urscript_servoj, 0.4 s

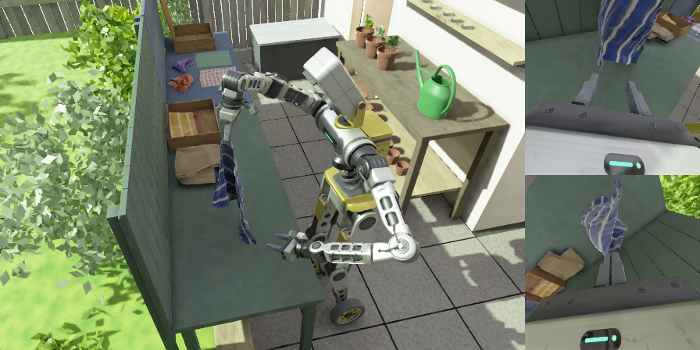R joints 125 -4 -86 38 104 -108 -105, 516 3 1340, 21 3 -98, 48 87 13, 1. L joints 10 73 -45 114 145 -14 -93, 412 194 942, 55 -75 -37, -81 -59 0, 50. Torso joints 481. Base. Camera 710 1070 2112, -21 -72 -66, -95 31 -3
servoj([2.1757, -0.0730, -1.4935, 0.6565, 1.8072, -1.8832, -1.8326]) # right
rq_move(252) # right
servoj([0.1813, 1.2661, -0.7876, 1.9900, 2.5340, -0.2437, -1.6148]) # left
rq_move(139) # left
set_torso([0.481])
set_base([0.000, 0.000, 0.0000])

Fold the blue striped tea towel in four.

servoj([2.1760, -0.0736, -1.4935, 0.6554, 1.8072, -1.8835, -1.8318]) # right
rq_move(255) # right
set_base([0.000, 0.000, -0.0002])
